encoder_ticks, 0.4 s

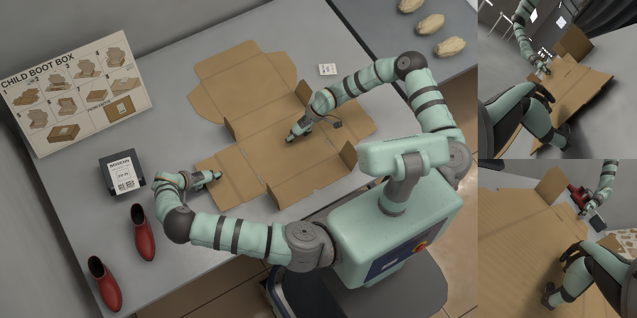R joints 98 41 -122 91 -26 19 96, 468 -57 9, -1 0 -100, 3 100 0, 29, tips 13 11 91, 13 68 91, 5 37 63. L joints 77 70 -112 79 -18 62 38, 461 287 20, 0 -29 -96, -1 96 -29, 29, tips 13 -11 91, 13 -68 91, 5 -37 62. Torso joints 232. Base. Camera -154 592 1696, 35 -23 -91, -49 -87 3
3158,2510,665,3079,1752,2265,3140,29,13,11,91,13,68,91,5,37,63,2929,2848,779,2943,1847,2749,2485,29,13,-11,91,13,-68,91,5,-37,62,232,0,0,2048

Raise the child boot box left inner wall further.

3146,2504,667,3070,1752,2264,3135,29,13,11,91,12,68,92,5,36,63,2912,2834,784,2931,1852,2744,2476,30,13,-10,91,13,-68,92,5,-37,62,232,0,0,2048
